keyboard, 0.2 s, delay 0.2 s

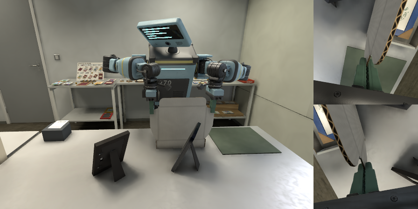R -28 310 800, 0 100 1, 0 1 -100, 2. L 289 310 816, 0 100 0, -8 0 100, 2. Base. Camera 536, 0 32 95, 100 0 0

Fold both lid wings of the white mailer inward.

R> d4 w9 e18 z2 L> a5 w10 q18 z2
